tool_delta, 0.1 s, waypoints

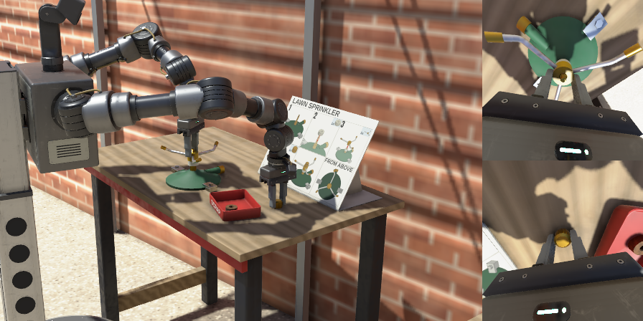R 115 763 1881, 0 100 0, -80 0 -60, 29. L -166 673 2115, 0 100 0, -40 0 -91, 37. Base. Camera 1619, 0 32 95, 100 0 0

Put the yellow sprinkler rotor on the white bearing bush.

R500500500500500500471 L500500502501499500518 B500500500
